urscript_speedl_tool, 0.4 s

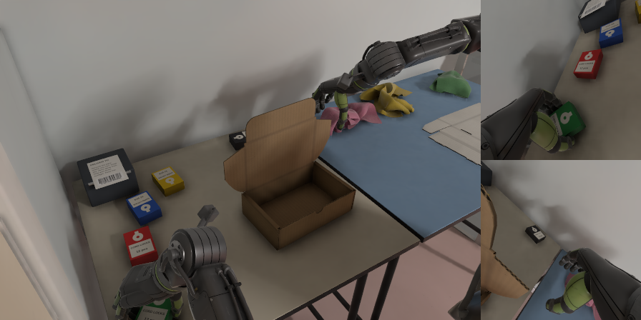R 213 486 852, -6 100 8, -60 -10 79, 72, tips 15 4 125, 21 91 125, 4 90 126, -13 91 122, -28 93 108. L -171 597 382, 0 100 0, 97 0 -24, 55, tips 15 -9 124, 21 -77 126, 4 -81 126, -12 -79 122, -28 -74 109. Base. Camera 616, -2 59 81, 100 3 0

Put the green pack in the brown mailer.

speedl(in_tool([0.000, 0.000, 0.000, 0.00, 0.00, 0.00]), a=5) # right
rq_move(63) # right
set_thumb([0.000, 0.000, 0.000]) # right
set_index([0.000, 0.000, 0.000]) # right
set_middle([0.000, 0.000, 0.000]) # right
set_ring([0.000, 0.000, 0.000]) # right
set_little([0.000, 0.000, 0.000]) # right
speedl(in_tool([0.000, 0.000, 0.000, 0.00, 0.00, 0.00]), a=5) # left
rq_move(161) # left
set_thumb([0.000, -0.031, -0.002]) # left
set_index([0.000, 0.016, -0.003]) # left
set_middle([0.000, 0.013, -0.002]) # left
set_ring([0.000, 0.005, 0.000]) # left
set_little([0.000, 0.000, 0.000]) # left
set_base([0.000, 0.000, 0.000])
